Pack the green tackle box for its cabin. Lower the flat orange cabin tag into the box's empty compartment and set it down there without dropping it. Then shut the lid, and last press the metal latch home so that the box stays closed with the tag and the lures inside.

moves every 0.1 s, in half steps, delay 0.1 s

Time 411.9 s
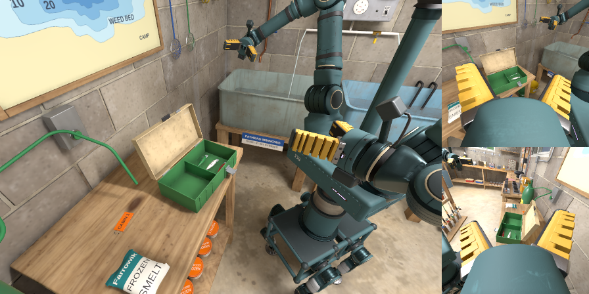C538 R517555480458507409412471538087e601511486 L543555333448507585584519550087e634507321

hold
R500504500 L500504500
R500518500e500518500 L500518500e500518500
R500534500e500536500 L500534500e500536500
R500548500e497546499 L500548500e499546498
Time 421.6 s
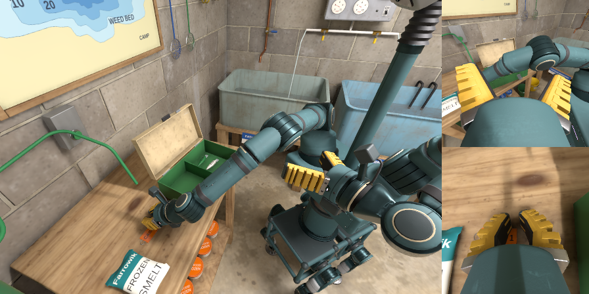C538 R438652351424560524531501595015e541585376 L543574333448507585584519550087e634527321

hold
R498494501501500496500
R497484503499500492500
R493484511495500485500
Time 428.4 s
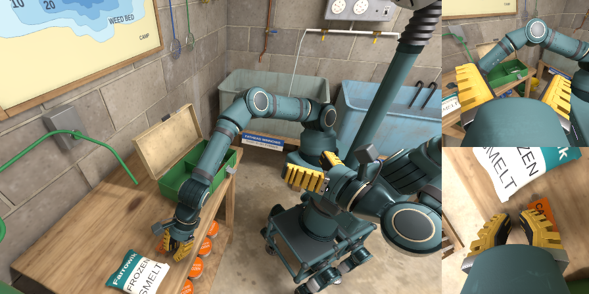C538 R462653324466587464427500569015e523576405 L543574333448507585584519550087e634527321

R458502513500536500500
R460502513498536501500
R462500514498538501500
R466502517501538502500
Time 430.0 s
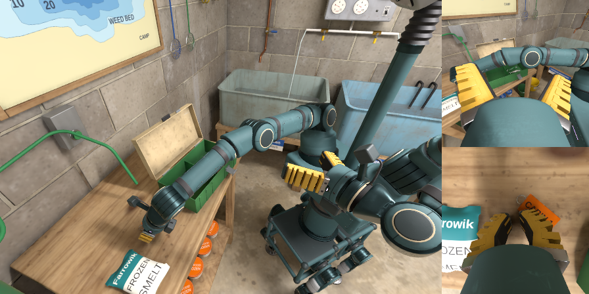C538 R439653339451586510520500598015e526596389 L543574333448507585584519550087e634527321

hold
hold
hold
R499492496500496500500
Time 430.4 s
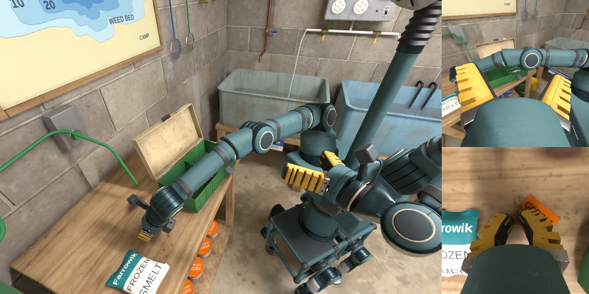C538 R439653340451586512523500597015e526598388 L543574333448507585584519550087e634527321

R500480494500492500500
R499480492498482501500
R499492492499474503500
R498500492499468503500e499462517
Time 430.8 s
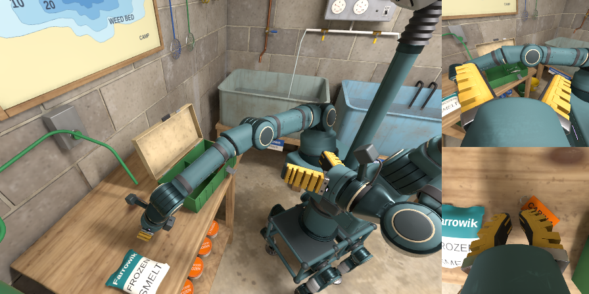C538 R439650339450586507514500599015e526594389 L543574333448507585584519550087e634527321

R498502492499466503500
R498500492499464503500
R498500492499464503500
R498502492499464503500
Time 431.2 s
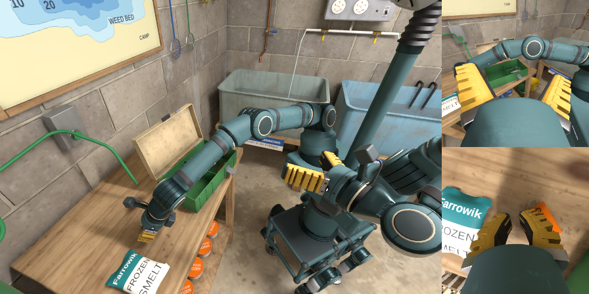C538 R438650337448585493488501599015e525588393 L543574333448507585584519550087e634527321

R497502490499464503500
R498500492499464503500
R498500492499466503500
R498502492499466503500
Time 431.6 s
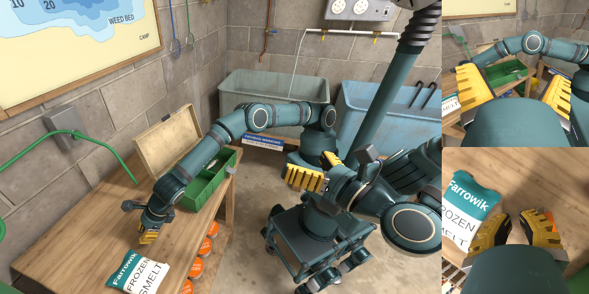C538 R438650335450584479463501593015e523585399 L543575333448507585584519550087e634527321

R498502492499466503500
R498502494499470503500
R497502497499476503500
R499510496501486502500
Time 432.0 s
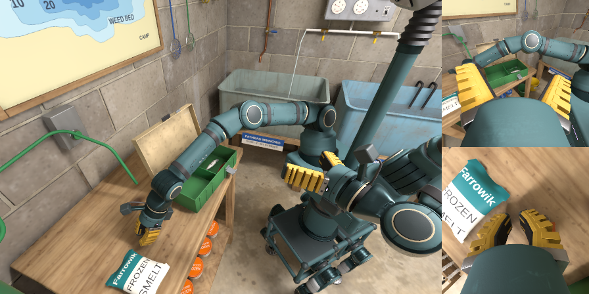C538 R437651334455583468442500582015e519587405 L543575333448507585584519550087e634527321

R499518498500494500500
R501516497
R499506503
R496502508500504500500
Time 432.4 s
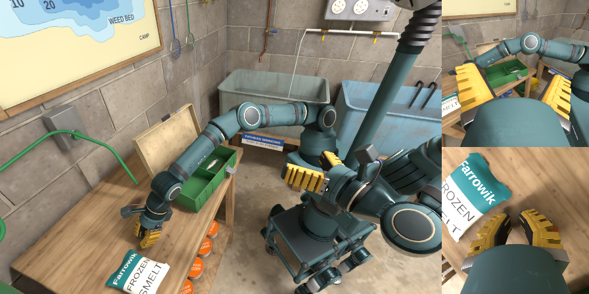C538 R437653334456583465439500579015e518590406 L543575333448507585584519550087e634527321

R490502514500510500500
R485502517500516500500
R481502519500522500500
R481502519500526500500
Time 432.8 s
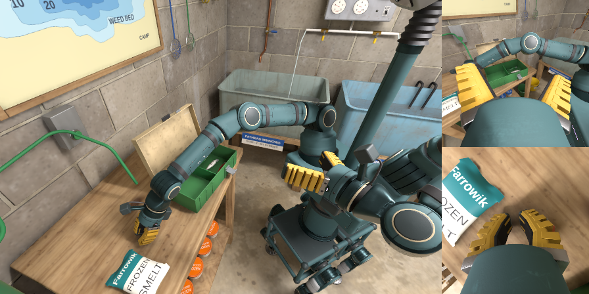C538 R435653336453583469446500584015e518589405 L543575333448507585584519550087e634527321

R481502519500528500500
R483502520500528500500
R485502519500524500500
R488502514500518500500
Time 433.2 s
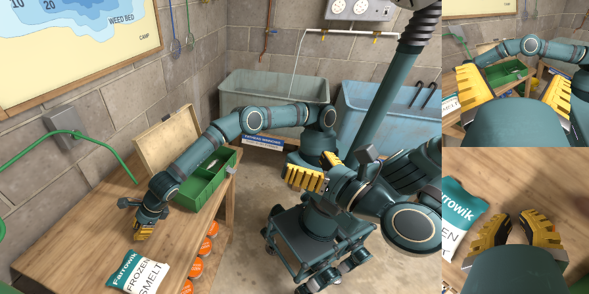C538 R431653340448583479463500593015e520590402 L543575333448507585584519550087e634527321

R490502509500512500500
R495502504500506500500
hold
R498502501
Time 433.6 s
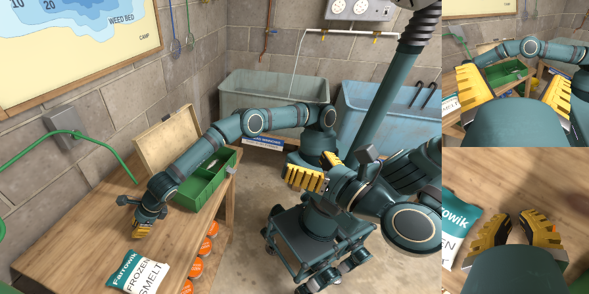C538 R430653342447583483471500596015e520591401 L543575333448507585584519550087e634527321

R499502503500500500500
hold
hold
R496502508500506500500
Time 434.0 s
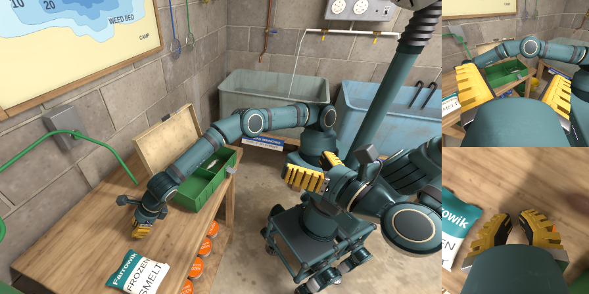C538 R430653342446583484471500596014e520591401 L543575333448507585584519550087e634527321

R492502515500512500500
R488502523500520500500
R486502530500526500500
R487502531500528500500
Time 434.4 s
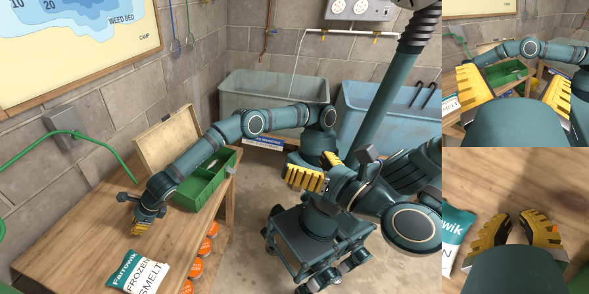C538 R428653345445583490482500598015e520592400 L543575333448507585584519550087e634527321

R489502531500526500500
R491502526500522500500
R495500518500516500500
R493492519499510498500
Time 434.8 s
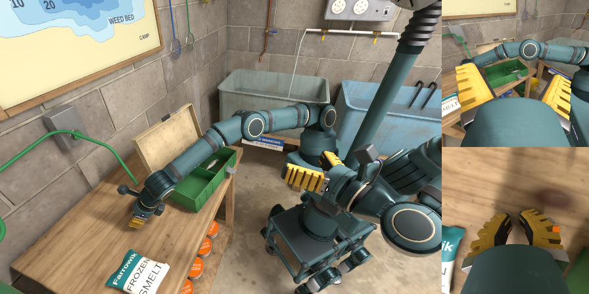C538 R426653351444583499500500600015e520593399 L543575333448507585584519550087e634527321

R488482527501508496500
R483484545500510494500e494498514
R484498555500512494500e491496519
R488510542499510496500e490502516
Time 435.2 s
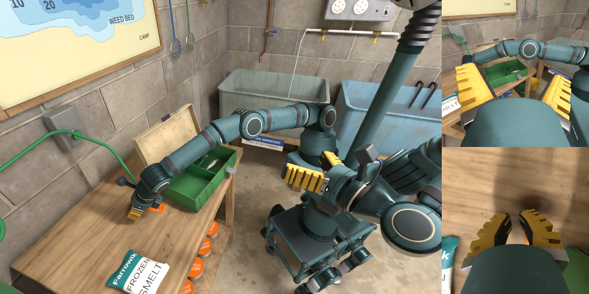C538 R423651359447585504507500600015e519593401 L543575333448507585584519550087e634527321

R493518519e494510506
R499514503
hold
hold
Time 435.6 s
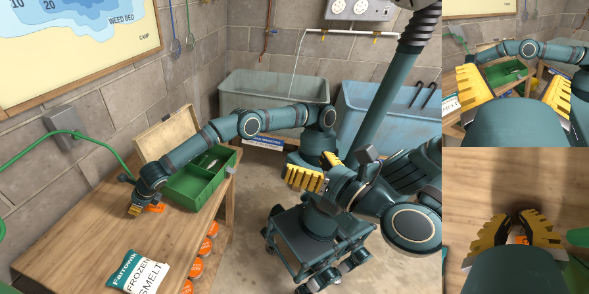C538 R422653363448585505510500599015e518594403 L543575333448507585584519550087e634527321

R522502489499506498500
R545502477499510498500
R568502464500510500500
R577504459
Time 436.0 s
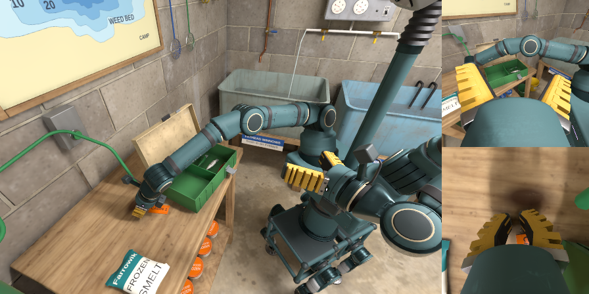C538 R428653360449586507515501599015e520589402 L543574333448507585584519550087e634527321

R580504456502504499500
R583504457
R581502458e542454468
R582502455
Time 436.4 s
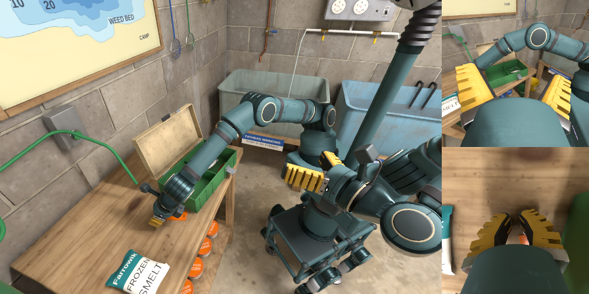C538 R446653351449585509517500599015e527577397 L543575333448507585584519550087e634527321

R580502456
R575502459
R559502467
R541502477499500498535
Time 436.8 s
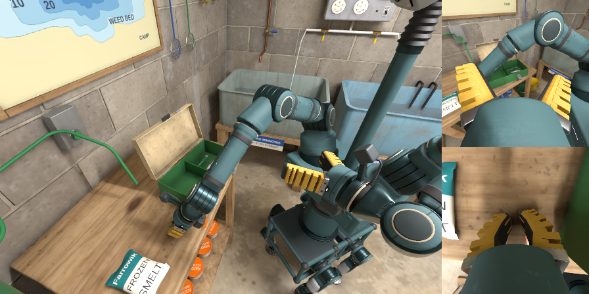C538 R462653342449585509517500598015e537568390 L543575333448507585584519550087e634527321

R519492488
R508484498
R526484502
R557494501
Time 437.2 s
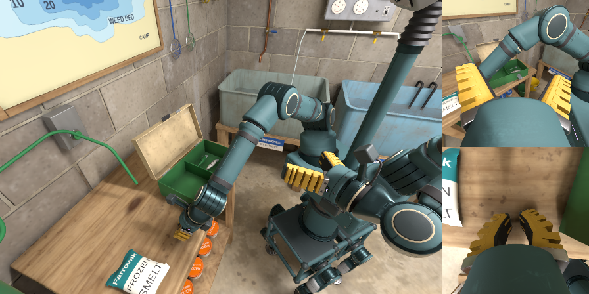C538 R467651340449586509517500598021e539566389 L543575333448507585584519550087e634527321

R573498500499500498500
R576500501e544460492
R564500503
R546502500
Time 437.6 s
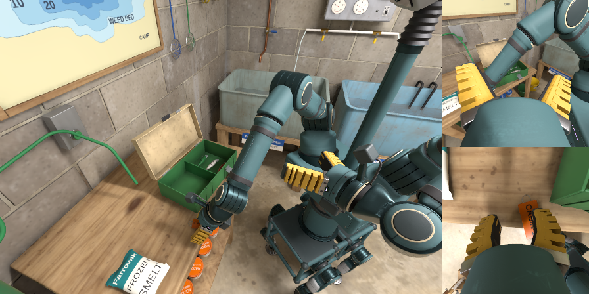C538 R482651340450586508517500599052e547558388 L543574333448507585584519550087e634527321

R525502500
hold
R502500499499500498500
hold
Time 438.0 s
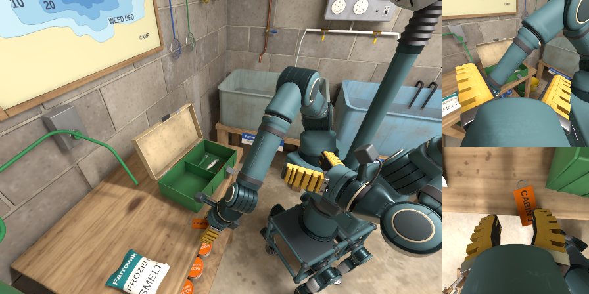C538 R487651340450586508517500599052e551555387 L543575333448507585584519550087e634527321

hold
R498500501
hold
hold
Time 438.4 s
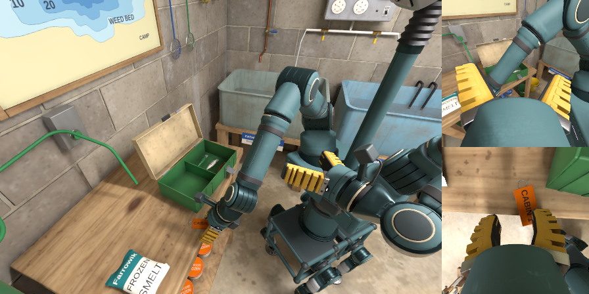C538 R487651340451587508517500599052e551555388 L543575333448507585584519550087e634527321

R477496495500500500461
R451494490
R425498503500504500500
R415500516500506500500
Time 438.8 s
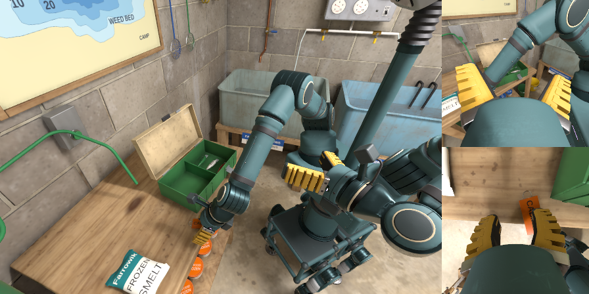C538 R480650339451587508517500598052e548557388 L543575333448507585584519550087e634527321

R422502525500506500500
R438504522500506500500
R464512513
R489518506
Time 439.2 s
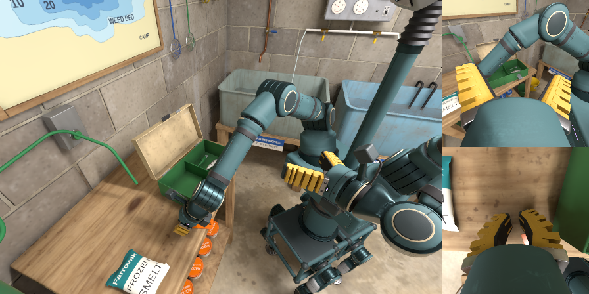C538 R465651344452587511522500597014e539565391 L543575333448507585584519550087e634527321

R508514499
R516506499
R522502497
R521500500500500500536
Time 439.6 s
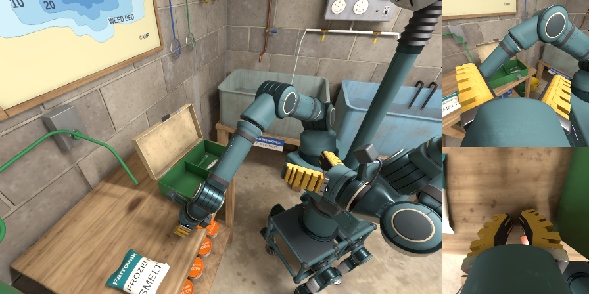C538 R466653344451587511522500598014e538566391 L543575333448507585584519550087e634527321

R511490501
R506482500
R532484494500498500500
R567494492500496500500e542464487
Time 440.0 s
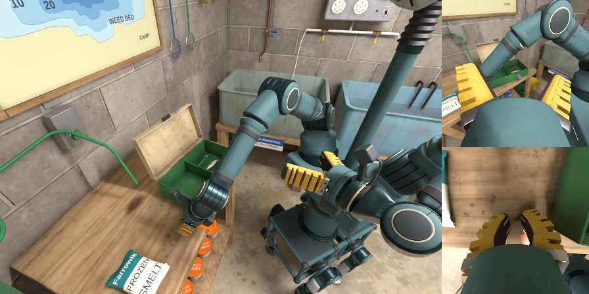C538 R469651344451587511522500598030e540563391 L543575333448507585584519550087e634527321

R582500501500490500500
R582502514500484500500
R568502523500484500500
R552502519500486500500
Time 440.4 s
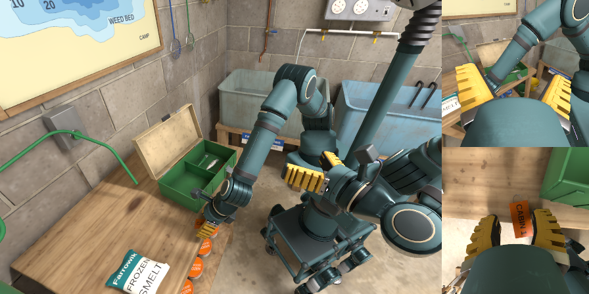C538 R486651345450587506513500599052e549554390 L543575333448507585584519550087e634527321

R530502509
hold
R500500500
hold
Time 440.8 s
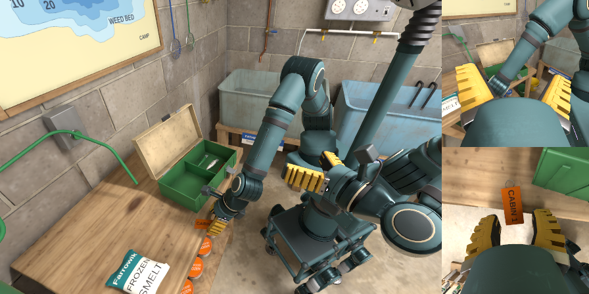C538 R491651347450586504509501600052e554549391 L543575333448507585584519550087e634527321

R500500500500498500500
hold
hold
R500508500
